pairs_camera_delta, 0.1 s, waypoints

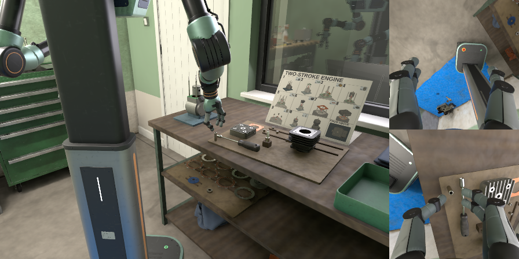R 95 -18 1181, 17 83 53, 71 -47 51, 28, tips 0 -23 145, 12 22 147, -12 22 147. L -526 -157 1168, 3 92 40, 100 1 -9, 126, tips 0 75 145, 12 -74 147, -12 -74 147. Base. Camera 540, -2 -92 -40

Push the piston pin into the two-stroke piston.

R: position x=-3 y=+30 z=+8 grip=-1 thumb thumb_x=+0 thumb_y=+0 thumb_z=+1 index index_x=+0 index_y=+0 index_z=+0 middle middle_x=+0 middle_y=+0 middle_z=-1 | L: position x=+0 y=-1 z=+0 rotation rx=+0.4 ry=+0.1 rz=-0.1 | base forward=+0 left=+0 turn_left=+0.1
